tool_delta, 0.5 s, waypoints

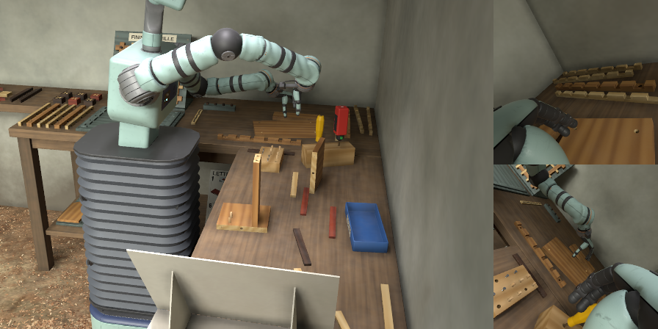R 181 610 1823, 0 99 12, -2 -12 99, 45, tips 13 10 104, 18 68 106, 4 68 105. L 210 789 2315, 34 93 -15, -66 12 -74, 81, tips 13 8 104, 18 -86 105, 3 -86 105. Base. Camera 893, 1 41 91, 100 -2 0

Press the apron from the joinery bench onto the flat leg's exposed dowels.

R500500500500500500499t500500500i500500500m500500500 L431403510510502459500t500500500i500500500m500500500 B500500500
